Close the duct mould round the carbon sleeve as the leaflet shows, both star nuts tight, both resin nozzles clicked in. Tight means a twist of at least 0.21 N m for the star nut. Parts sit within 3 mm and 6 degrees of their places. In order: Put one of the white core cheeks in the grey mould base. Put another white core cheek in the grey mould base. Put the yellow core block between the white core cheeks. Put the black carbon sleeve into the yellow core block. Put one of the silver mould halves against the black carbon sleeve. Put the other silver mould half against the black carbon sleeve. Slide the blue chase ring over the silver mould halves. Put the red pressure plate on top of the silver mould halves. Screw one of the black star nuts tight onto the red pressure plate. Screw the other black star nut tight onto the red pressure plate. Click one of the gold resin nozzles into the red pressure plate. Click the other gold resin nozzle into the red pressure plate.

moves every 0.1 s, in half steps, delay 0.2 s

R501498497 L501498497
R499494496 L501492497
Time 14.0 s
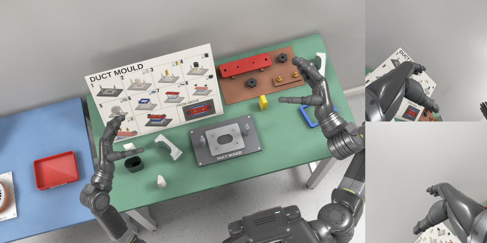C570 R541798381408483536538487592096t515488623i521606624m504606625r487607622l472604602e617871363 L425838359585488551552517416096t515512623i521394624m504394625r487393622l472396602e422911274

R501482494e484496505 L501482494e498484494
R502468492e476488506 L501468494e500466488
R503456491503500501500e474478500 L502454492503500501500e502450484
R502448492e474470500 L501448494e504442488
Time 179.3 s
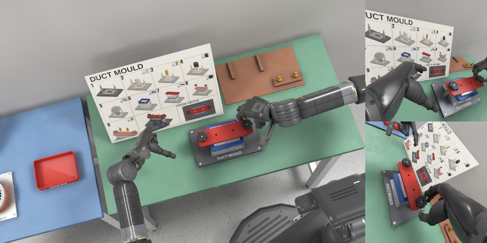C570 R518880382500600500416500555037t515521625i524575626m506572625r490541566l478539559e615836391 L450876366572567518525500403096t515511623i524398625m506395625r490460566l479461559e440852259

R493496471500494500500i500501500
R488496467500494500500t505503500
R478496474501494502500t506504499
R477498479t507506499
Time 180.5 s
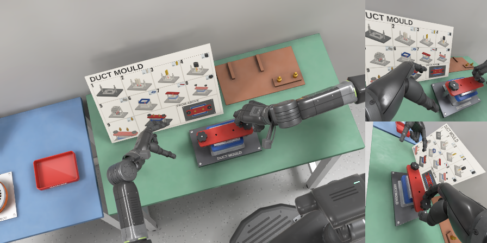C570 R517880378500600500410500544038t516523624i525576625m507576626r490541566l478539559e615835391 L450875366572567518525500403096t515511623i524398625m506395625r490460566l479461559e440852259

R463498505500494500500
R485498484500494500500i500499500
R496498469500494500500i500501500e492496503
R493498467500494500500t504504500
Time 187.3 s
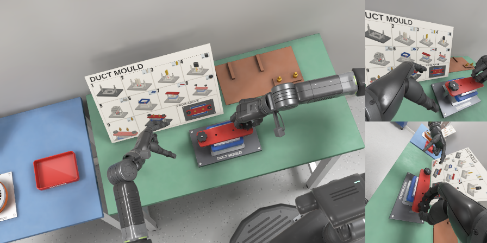C570 R515881379500600500400500501028t515525624i524567625m506569625r490541566l478539559e616831392 L450876366572567518525500403096t515511623i524398625m506395625r490460566l479461559e440852259

R502496499498508501500r500500497l501501497
R502498499498522501500t502520494
R502498496500542500500r500500497
R502498496500562500500t503521493i498489497r499500497l500500498
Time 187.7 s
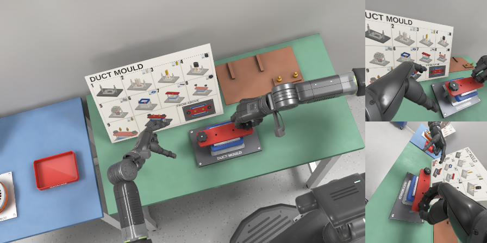C570 R515881379500600500400500503025t515527624i524567625m507568625r490541562l479539556e616831392 L450876366572567518524500403096t515511623i524398625m506395625r490460566l479461559e440852259

R502498499500578500500m499489496l500500498
R500498500500588500500t508523493i497488497m499487496r500501497l500500498
R500498500502590499500t509526491i497487496m499486495r500501498l500501498
R500498500502588499500t511526491m499487495e426526496
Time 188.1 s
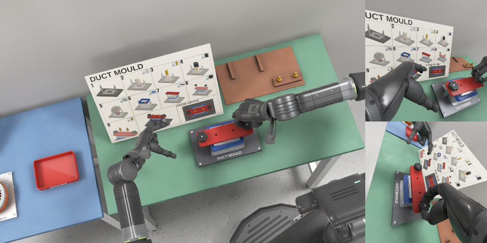C570 R515881379500600499408500539023t511528623i525566625m507567625r490541559l479540553e614835391 L450876366572567518525500403096t515511623i524398625m506395625r490460566l479461559e440852259

R502498499502578499500t513526491r499501499
R503496501502564499500t515526491l500501499
R503496501502544499500
Rt518526491r500501499
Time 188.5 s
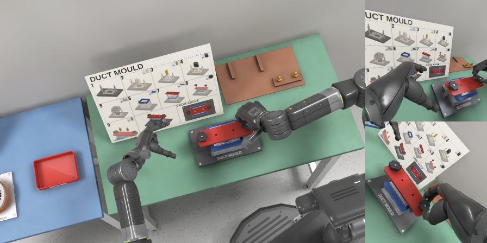C570 R515881379499600500444500583022t507529623i525565625m506566625r490541557l479541551e602840390 L450876366572567518525500403096t515511623i524398625m506395625r490460566l479461559e440852259

hold
R503498501500504500500t521527490i496487496
hold
Rt522527490
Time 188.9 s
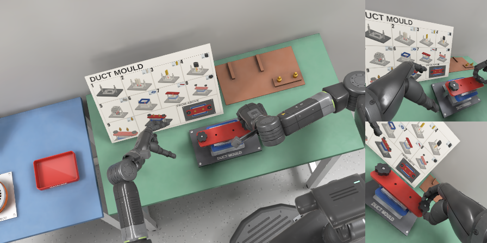C570 R515881379499600500460499591021t506529623i525565625m506566625r490542556l478542551e597842389 L450876366572567518524500403096t515511623i524398625m506395625r490460566l479461559e440852259

Rt515523493i497489497m500490496
R503496501t507508499i499496499m500496499
Rt499500500i500501500m500501500
R502496499t500499500
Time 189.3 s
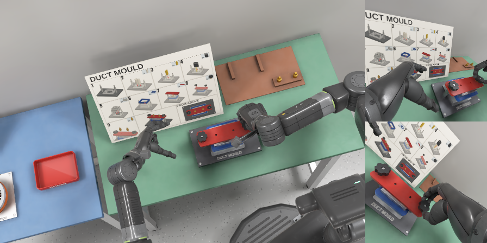C570 R515881379499600500460499592022t507529623i525565625m506566625r490543556l478542551e597842389 L450876366572567518525500403096t515511623i524398625m506395625r490460566l479461559e440852259

R502496499t500499500i500502500m500502500
Rt501498500i500502500m500503500
R502494499t502494500i500505500m500505500r500500501l500500501
R502482499t507493500i499506500r500500503l500498504
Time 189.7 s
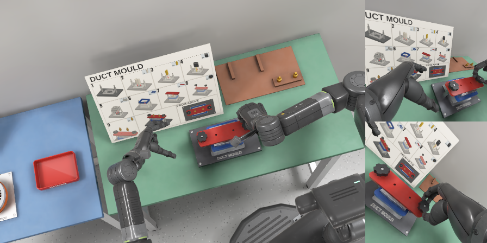C570 R515881379499600500461499592026t505526623i526568625m506568625r490543556l478542551e597842389 L450876366572567518524500403096t515511623i524398625m506395625r490460566l479461559e440852259

R502466499t508495501i499504500r500499504l501497504
R503456498t507498501i498501500r500498507l500499504
R503456498t504501501r500499504l500500502e491474508
R502470499r500501504l500500502
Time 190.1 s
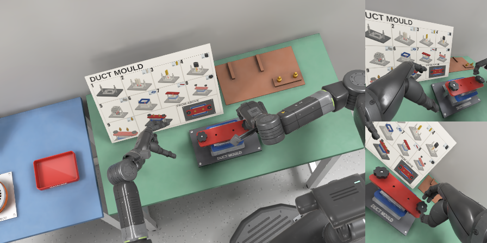C570 R515877379499600500461499592038t512520624i525573625m506572625r490542559l478539554e596841390 L450876366572567518525500403096t515511623i524398625m506395625r490460566l479461559e440852259

R502484499m501501500r500500502
Rr500499503l501500502
hold
Rl500500502
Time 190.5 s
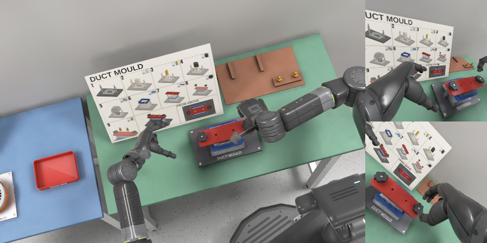C570 R515872379499600500461499592037t515521624i524572625m506573625r490541564l478539557e595837391 L450876366572567518525500403096t515511623i524398625m506395625r490460566l479461559e440852259

hold
hold
R504500499l501500501
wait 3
Rt500499500i500502501m500499500
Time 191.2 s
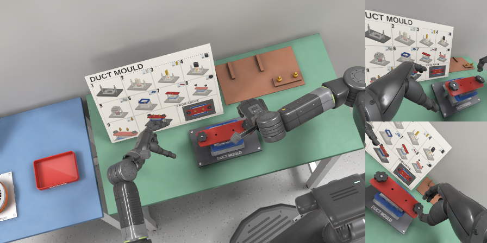C570 R515872379499600500461499592037t515521624i524572625m507573625r490540566l479539559e595838391 L450876366572567518525500403096t515511623i524398625m506395625r490460566l479461559e440852259

Rt500493501i499509502m499491495
Rt500482502i496520502m498476479
Rt501473500i494524500m499474464
Rt501474498i493523497m501481459
Ri495514496m501493474
Rt500492498m501498485
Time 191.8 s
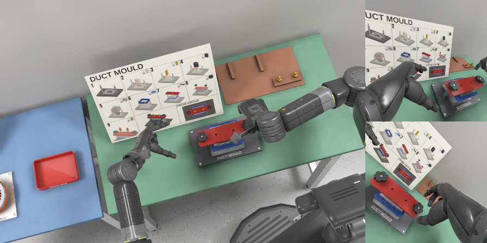C570 R515872379499600500461499592052t515505626i520591628m505551605r490540566l479539559e595838391 L450876366572567518525500403096t515511623i524398625m506395625r490460566l479461559e440852259

hold
Rm500500496
hold
R509502506499500503500t500504501i500495500
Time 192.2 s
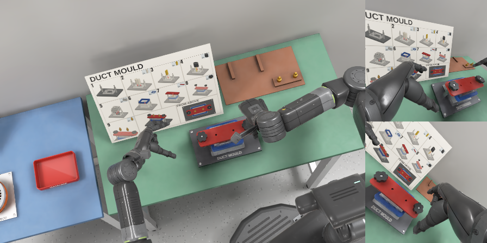C570 R515872379499600500461499592070t515488623i515602625m506544576r490540566l479539559e595838391 L450876366572567518525500403096t515511623i524398625m506395625r490460566l479461559e440852259

R526508521497500509500t500510501i500490500
R550516544493502519500t500513501i500490500
R576526570490504528500t500513500
R595534588488504536500t500512500i500493499
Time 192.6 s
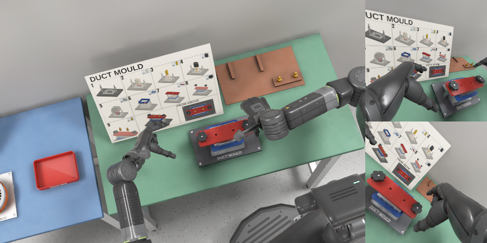C570 R517873382496600499461499592059t515495624i515593627m506544575r490540566l479539559e599838391 L449876366572567518525500403096t515511623i524398625m506395625r490460566l479461559e440852259

R604538597488504541500t500512500i500489500e694478450
R605540599487504542500t500513500i500488500e675460439
R606542601487504542500t500511500i500488500e647452433
R606542601487504542500t500501500i500498500e616450437
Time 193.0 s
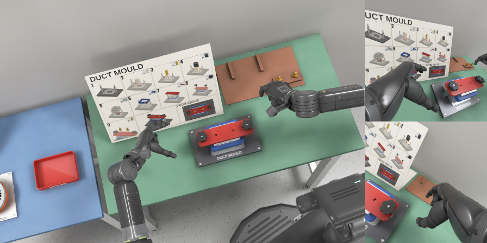C570 R534880399472596491464498593039t516510624i515583625m506544575r490540566l479539559e632838386 L450875366572567518525500403096t515511623i524398625m506395625r490460566l479461559e440852259

R605540599487506542500t500509499i501489499m500500498r500500498l500500499e583452448
R589534585489506538500t500501500i500497500m501500500r500500501l500499500e550462467
R560520559493504526500t500503500r500500501
R532510531495502515500t500505499i500495499m500500501r500500501
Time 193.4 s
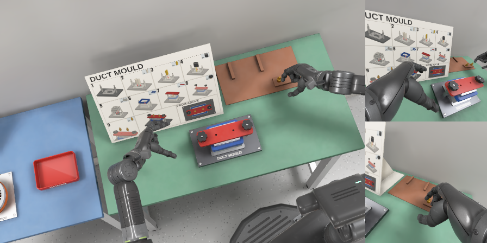C570 R553888418447583484467498594025t515519624i516573625m506544574r490540565l479539559e655829374 L450875366572567518525500403096t515511623i524398625m506395625r490460566l479461559e440853259

R520506520498502508500t499501500i499501500
R521508517498502508500
R519506519498500508500
R521506517498500508500t500499500
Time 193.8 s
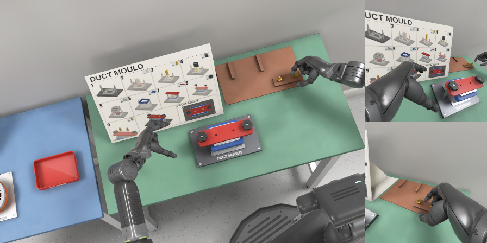C570 R560891425438577482469497595020t515522624i515570625m506544574r490540566l479539559e659825372 L450875366572567518525500403096t515511623i524398625m506395625r490460566l479461559e440853259

R520506520498502508500
R522508519498502508500
R522508519497502509500
R528510525497500509500
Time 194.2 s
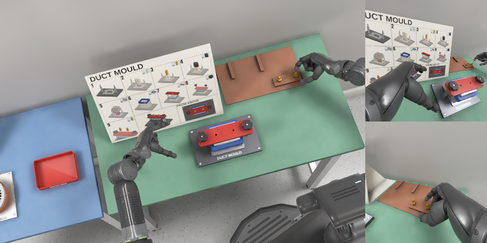C570 R564892429434573481470497595023t515520624i515573625m506544574r490540566l479539559e659824372 L450875366572567518525500403096t515511623i524398625m506395625r490460566l479461559e440853259

R532512531496500512500
R530512528497500514500
R524508518498502511500
R513502508500502507500
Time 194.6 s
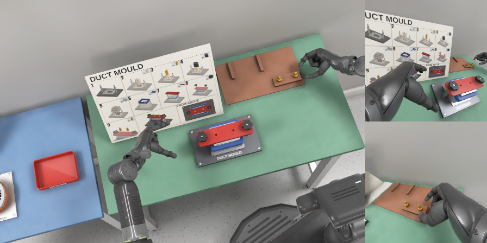C570 R569895435429567480470498595023t515520624i515573625m506544574r490540566l479539559e659831370 L450875366572567518525500403096t515511623i524398625m506395625r490460566l479461559e440853259

R505498504
R501498502
R500498500
hold
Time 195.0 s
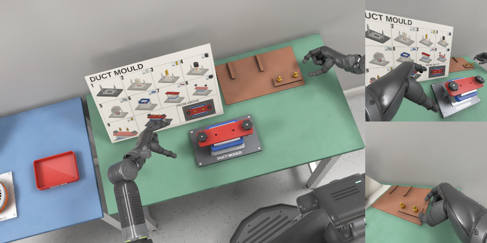C570 R572895437426564480471497596023t515520624i515573625m506544574r490540566l479539559e660836368 L450875366572567518525500403096t515511623i524398625m506395625r490460566l479461559e440853259

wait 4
R498496497
hold
R498496497
hold
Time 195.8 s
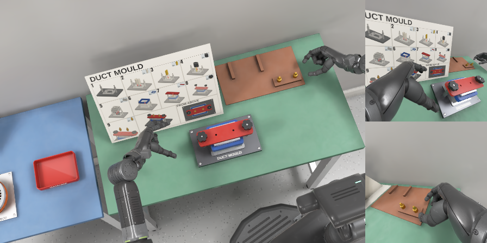C570 R572896437426564480471497596023t515520624i515573625m506544574r490540566l479539559e659836368 L450875366572567518525500403096t515511623i524398625m506395625r490460566l479461559e440853259

hold
R496498498i500499500
R487506494t500504500i500495500
R477516491
R469524489t500504500i500495500
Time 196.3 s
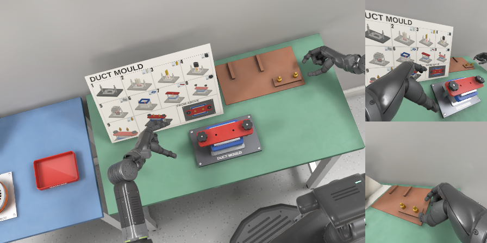C570 R571895437426564480472497596023t515520624i515572625m506544574r490540566l479539559e659836368 L450875366572567518525500403096t515511623i524398625m506395625r490460566l479461559e440853259

R467524490499502498500t500503500i500495500
R468524487t500503500i500495500
R474520489500502500500t500503500i500495500
R480514491t500503500i500495500
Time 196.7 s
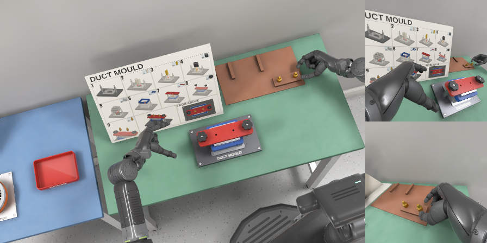C570 R565900435426564480472497596015t515525624i515566626m506544574r490540566l479539559e657839369 L450875366572567518525500403096t515511623i524398625m506395625r490460566l479461559e440853259

R490506495500502500500t500504500i500495500
Ri501494500
Rt500504500i501494500
Rt500498500i501494500
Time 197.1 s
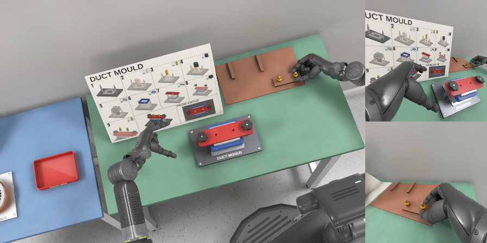C570 R562903434426564481473497596009t515528624i515560626m506544574r490540566l479539559e654841370 L450875366572567518525500403096t515511623i524398625m506395625r490460566l479461559e440853259

Rt500503499i500496498
Rt501511497i502489496m500500497r500501498l500501498
Rt502519494i503483492r500500497l501500497
Rt501514496i502488495m500500497l501501497
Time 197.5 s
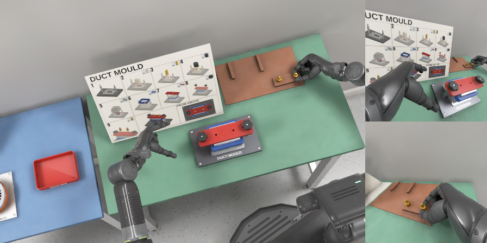C570 R562903434426564481473498596006t515529624i516556626m506544574r490540566l479539559e654841370 L450875366572567518525500403096t515511623i524398625m506395625r490460566l479461559e440853259

Ri502487495m500500497r500500497l501501497
R499496498t501514497m500500497r500500497
R499494498t501514496i502486495m500500497l500500498
R501488497m500500497r500500497l500500498
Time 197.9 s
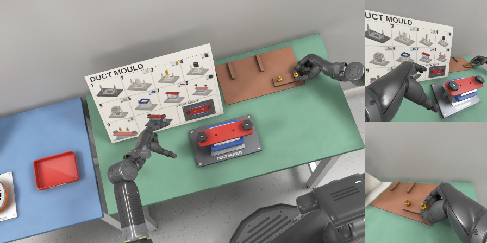C570 R562903434426564481473498596004t515531624i516556625m506544570r490540562l479540556e654841370 L450875366572567518525500403096t515511623i524398625m506395625r490460566l479461559e440853259

R502482499t501515496i503485494m500500497l500500498
R502476499m500500497r500501497l500501498
R500474500t502515495i503484493m500500497l500501498
R499472498t502516495m500500497r500501498
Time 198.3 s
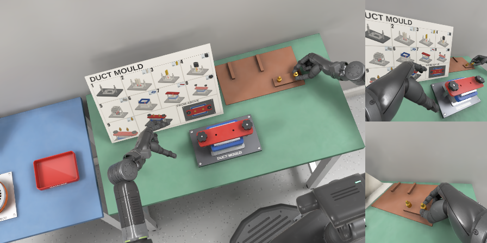C570 R562901434426564481473498596004t515531624i516556625m506544567r490540559l479540553e655840370 L450875366572567518525500403096t515511623i524398625m506395625r490460566l479461559e440853259

R501474497l500501499
Rt502517495m500501498r499501499l500501499
R501492497t502518494i503484493r499501499
hold
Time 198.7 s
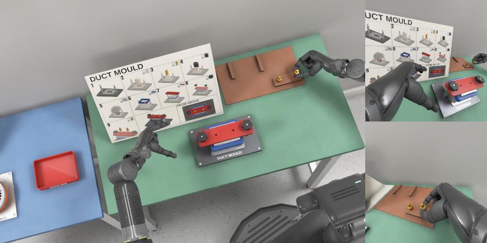C570 R562896434426564481473498596004t515531624i516556625m506544564r490541557l478541551e656836371 L450875366572567518525500403096t515511623i524398625m506395625r490460566l479461559e440853259

Ri502483493r500501499
Ri502482493
Rt503519494r500501499e501508494
Ri504481492
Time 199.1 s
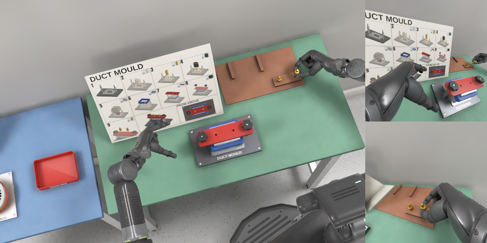C570 R562896434426564481473498596005t515531624i516556625m506545563r490542556l478542551e656835371 L450875366572567518525500403096t515511623i524398625m506395625r490460566l479461559e440853259

R498498497e501520490
Re500528488
Rt507516494i491483491e501532483
Rt511515495i492482491e501532483
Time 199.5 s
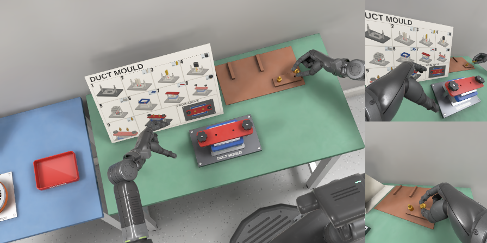C570 R562896434426564481473498596000t511535623i529552625m506545563r490543556l478542551e656837370 L450875366572567518525500403096t515511623i524398625m506395625r490460566l479461559e440852259

Rt506514495i491487493e500534481
Ri497484492e497540481
Rt504518494i503481492e495542477
Re491546475
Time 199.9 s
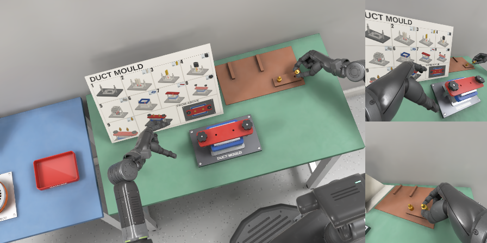C570 R562896434426564481473498596004t511532624i516555625m506545563r490543556l478542551e656844367 L450876366572567518525500403096t515511623i524398625m506395625r490460566l479461559e440853259

R488492489t503511497i496490496e492534481
R471486474i495492496e497512492
R444476451497502499500i496491496e501496504
R420468432496502498500t505510497i501487494e492506503
